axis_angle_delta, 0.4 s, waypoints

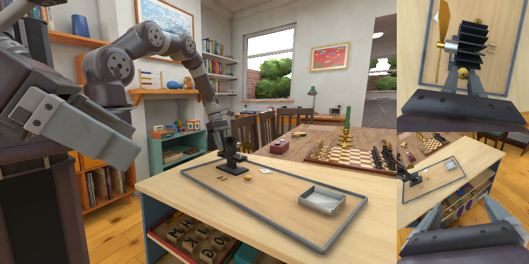R 371 53 277, 36 70 -62, 88 -47 -3, 94. L 126 641 101, 37 -9 -93, -21 -98 1, 25. Base. Camera 586 -56 326, -65 74 -18, 76 65 -3

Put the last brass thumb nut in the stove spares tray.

right rotation: 0.96 0.26 0.01 0.1
left position: 0.0 0.0 0.3; gripper: 2.0
base: 0.0 0.0 0.0
